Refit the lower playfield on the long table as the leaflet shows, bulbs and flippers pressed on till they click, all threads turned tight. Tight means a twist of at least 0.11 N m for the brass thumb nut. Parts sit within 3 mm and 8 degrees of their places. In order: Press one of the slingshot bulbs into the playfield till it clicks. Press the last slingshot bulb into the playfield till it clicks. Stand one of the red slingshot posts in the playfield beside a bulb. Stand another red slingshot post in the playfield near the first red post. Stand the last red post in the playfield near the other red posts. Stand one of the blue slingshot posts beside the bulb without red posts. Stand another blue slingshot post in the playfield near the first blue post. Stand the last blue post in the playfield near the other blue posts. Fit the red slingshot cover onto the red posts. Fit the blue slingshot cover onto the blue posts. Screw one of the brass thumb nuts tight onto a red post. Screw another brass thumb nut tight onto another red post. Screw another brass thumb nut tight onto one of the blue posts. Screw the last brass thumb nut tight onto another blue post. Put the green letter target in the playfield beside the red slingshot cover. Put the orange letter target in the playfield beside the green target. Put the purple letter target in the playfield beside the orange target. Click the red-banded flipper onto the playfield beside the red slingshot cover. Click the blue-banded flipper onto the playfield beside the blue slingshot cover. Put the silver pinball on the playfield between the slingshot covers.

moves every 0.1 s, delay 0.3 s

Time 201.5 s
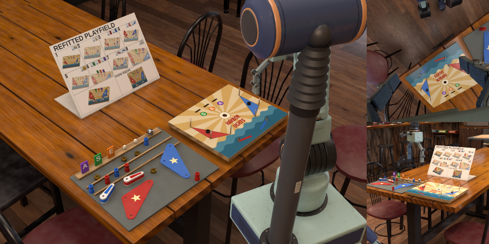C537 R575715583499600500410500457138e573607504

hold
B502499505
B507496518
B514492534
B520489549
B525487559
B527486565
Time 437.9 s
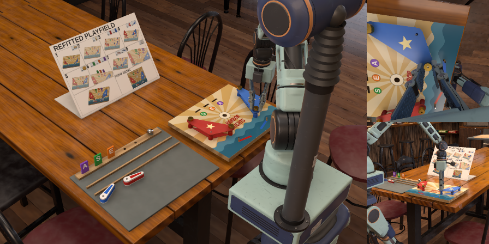C537 R569763627500600500594500465019e573630566

R500500500500556500500e477501499
R500500500500557500500
R499500500500557499500
R499500500500558499500
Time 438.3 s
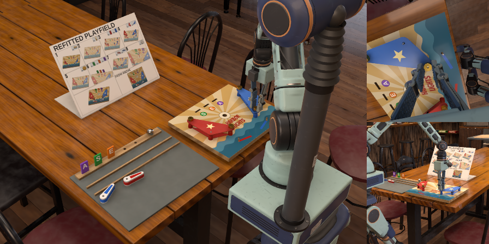C537 R569763627499600500559500419019e569631566

R500500500500557500500
R500500500500556500500
R500500500499558500500
R500500500499557500500e476508500
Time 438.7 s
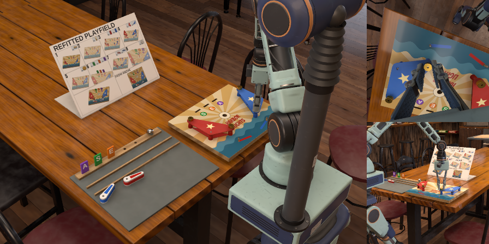C537 R569763627500600500477500403019e559632565

R500500500500556499500
R500500500500557499500
R500500500500557499500
R500500500500557500500
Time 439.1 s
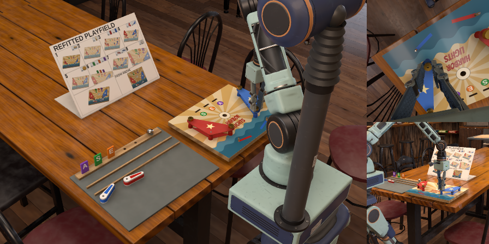C537 R569763627499600500410499456019e551634565

R500500500500557500500
R500500500500557499500
R500499500500557499500e478514499
R500499500500556500500
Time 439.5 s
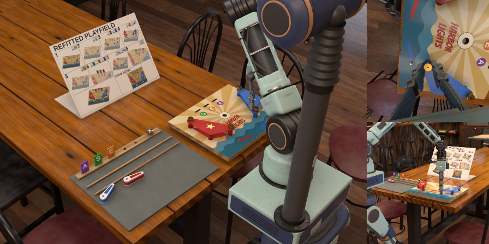C537 R569763627499600500408499540019e542638565

R500499500500557500500
R500499500500558499500
R500499500500557499500e482516500
R500499500500557500500
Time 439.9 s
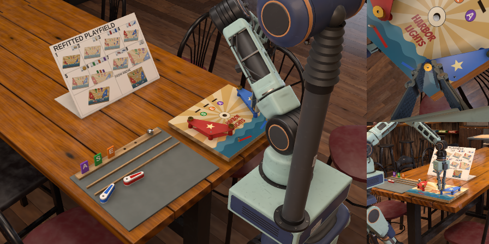C537 R569763627499600500472500596019e534643564

R500499499500557500500
R500499499500544499500
R500499499499521499500
R500499499500505500500
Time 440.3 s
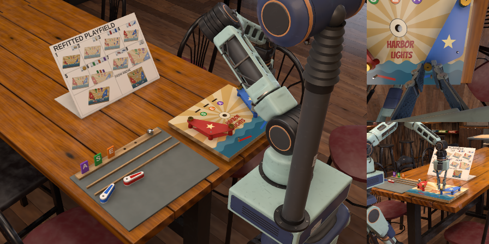C537 R569764627499600500555500583019e526649564

hold
R500499499500500500500
hold
hold
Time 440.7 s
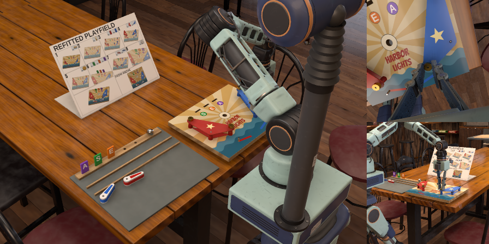C537 R569764627499600501577500564019e524652564

R500499499499500500510
hold
hold
hold
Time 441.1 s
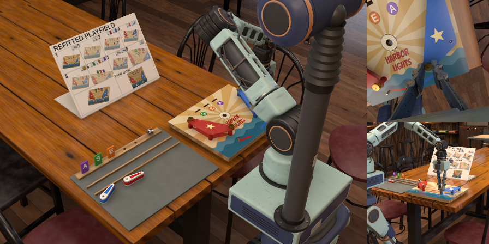C537 R569764627500600500577500564019e524652564

R500501501500487500500e501499500
R500501501500464500500
R500501500500449501500e512488500
R501500500500444501500
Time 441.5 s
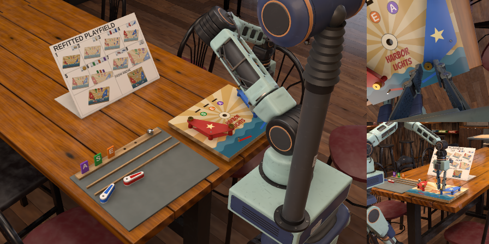C537 R569763627500600500576500565029e524652564

R501500500500444500500
R500499500501444500500e514486500
R500499500500444500500
R500500500500445500500
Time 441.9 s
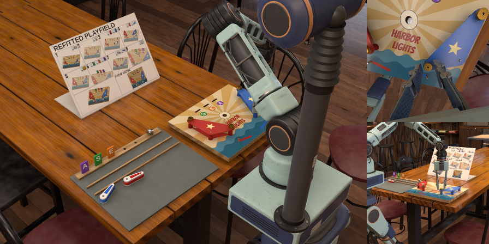C537 R569764627500600500510500600029e529648565

R500500500500444501500
R500500500500444501500
R500500500500445500500e516491500
R500500500500444500500
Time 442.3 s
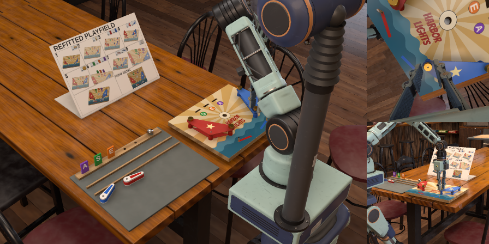C537 R569764627500600500431500572029e535642565

R500500500500444500500
R501500500500443500500
R500500500500444500500
R500500500500445500500e517494500
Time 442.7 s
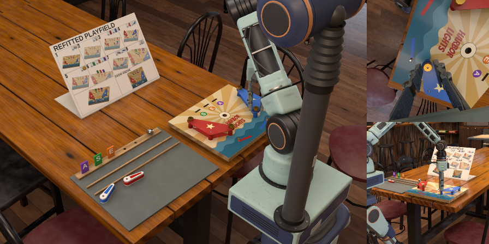C537 R569764627499600500400499496029e544637565

R500500500500444500500
R500500500500444500500
R500499500500443500500
R500500500500444501500
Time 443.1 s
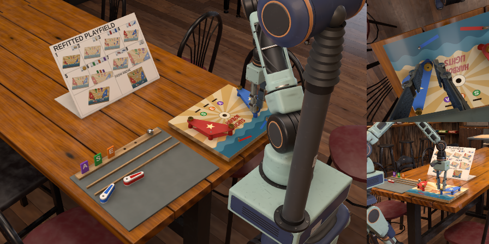C537 R569764627500600500438500422029e553634565

R500500500500445501500e517497501
R500500500500444500500
R499500500500456500485
R500500500500479500500
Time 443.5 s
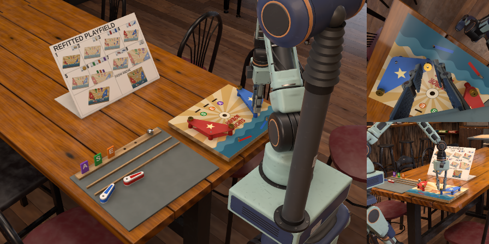C537 R569764627499600500518500402029e562631565

hold
hold
hold
R499500500500501500493
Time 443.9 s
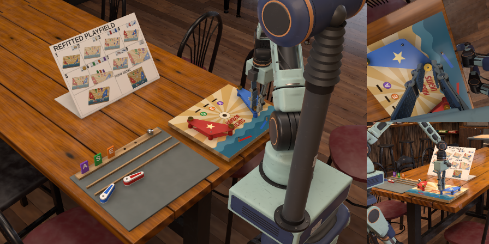C537 R569764627500600500564500423020e567631566

R499500500500513500504
R500500500500535500500
R500500500500551500500
R499500500500556500500
